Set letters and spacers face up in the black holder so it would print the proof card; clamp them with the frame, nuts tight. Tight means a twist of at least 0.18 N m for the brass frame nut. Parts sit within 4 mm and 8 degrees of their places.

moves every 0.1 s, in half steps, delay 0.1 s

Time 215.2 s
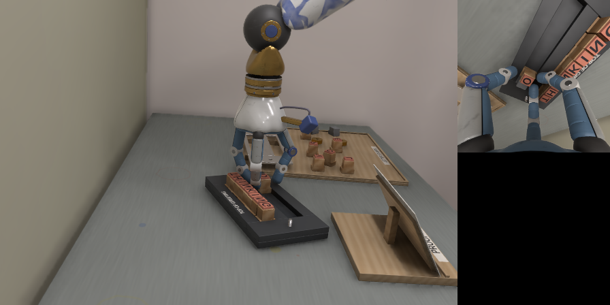C519 R515579443501600501408501461035t500457646i515508646m486508646e587479450

Rt500509501i497498501m503498501
hold
Rt500504500
Rt500502500
hold
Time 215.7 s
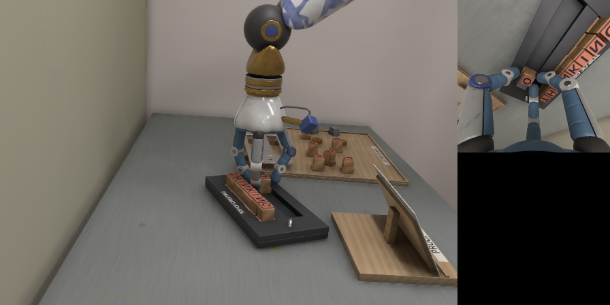C519 R515579443501600501408501461025t500466646i512507647m488507647e587479450

hold
R500496500
R500492500
R500482500
R501472503500498500500
R503470514500490500500
R505474535500480500500
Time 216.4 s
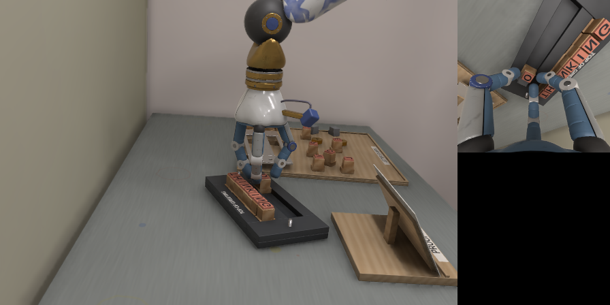C519 R515574443501600501408501460025t500466646i512507647m488507647e588477451

R511484569498460499500
R516494599498442499500
R520498620498430499500
R522498627500424500500
R521498629499422502500
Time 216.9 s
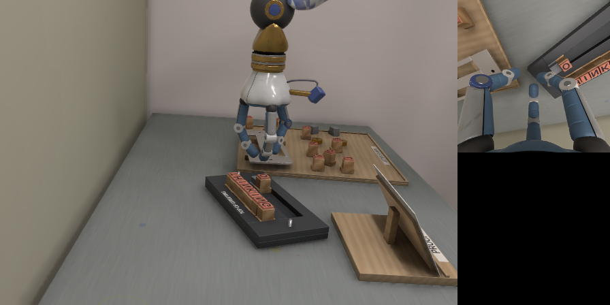C519 R519571466501600500436501423025t500466646i512507647m488507647e592474467

R523500630497422501500
R522502632498422499500
R522500632500422500500
R521500629499422502500
R521500629499422502500
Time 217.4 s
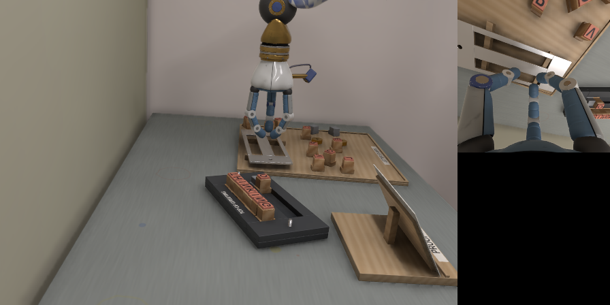C519 R525571501501600500502500400025t500466646i512507647m488507647e598478487

R521500629499422502500
R521500625501424503500
R517502613501432503500
R516504595502442501500
R512506567500458500500
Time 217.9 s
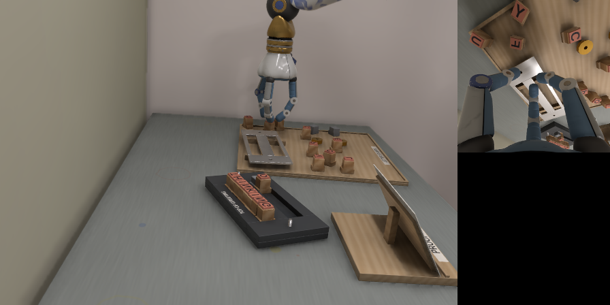C519 R530572533500600499563500422025t500466646i512507647m488507647e602489503

R507504542500474500500
R503504519502488501500
R500502506
hold
R500500500500500500500
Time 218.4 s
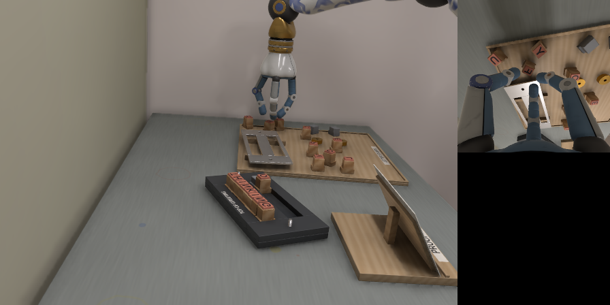C519 R531573541500600500575500434025t500466646i512507647m488507647e602493505

hold
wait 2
R500502500500496500500
R501506503500494500500
R502516505500494500500
R502524505500496500500
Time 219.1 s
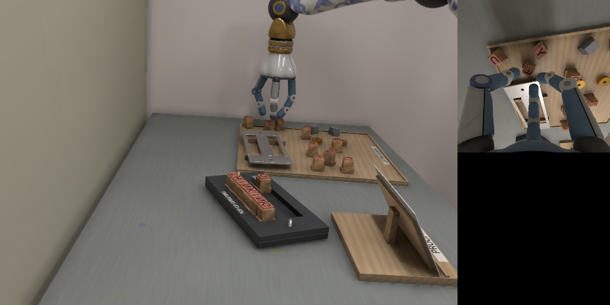C519 R531574542500600500577500436025t500466646i512507647m488507647e602494506

R501526503
R500524500
R500516500
R500508500
R500504500
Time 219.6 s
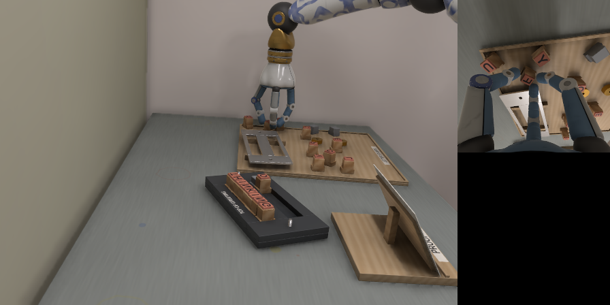C519 R531579542500600500578500437025t500466646i512507647m488507647e601496507

hold
hold
hold
Rt500507500i496498500m503498500
hold
hold
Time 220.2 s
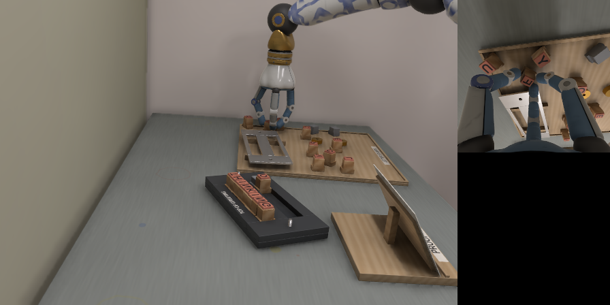C519 R531580542500600500578500437019t500471646i510506647m490506647e601496507

Rt500503501
Rt500505500i498499499m502499499
Rt500507500i498498499m503499499
Rt500508498i497497498m504498498
Ri497495498m504497498
Rt500506497i497494498m504495498
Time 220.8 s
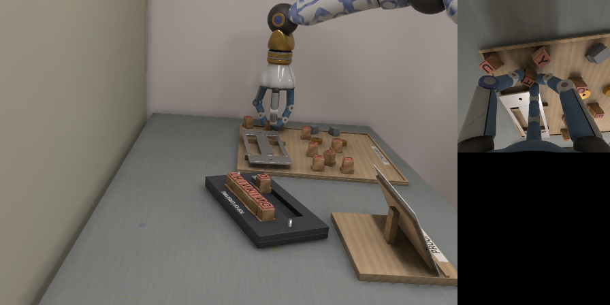C519 R531580542500600500578500437015t500474647i509507647m492506647e601496507

Rt500505496i497493497m503494497
hold
hold
R500494500
R500484500
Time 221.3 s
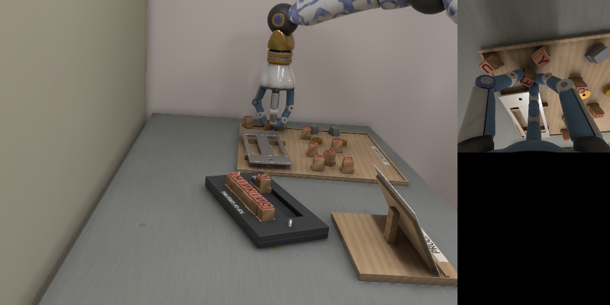C519 R531580542500600500578500437014t500473646i509505647m493504646e601496506

R500468500
R500454496
R499452482500510500500
R495462459500524500500
R490476423501544498500
